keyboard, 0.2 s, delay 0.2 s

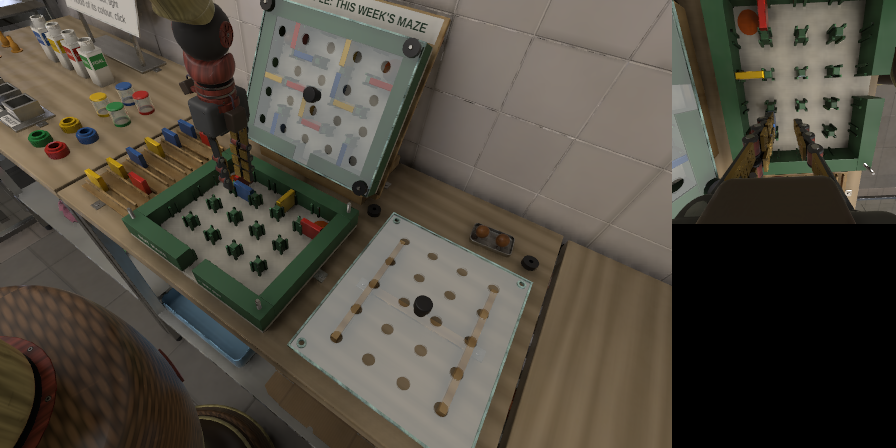R -185 486 543, 0 100 -1, -57 -1 -82, 32. Base. Camera 1453, 4 76 65, 100 -5 0

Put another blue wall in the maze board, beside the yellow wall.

> a48 w24
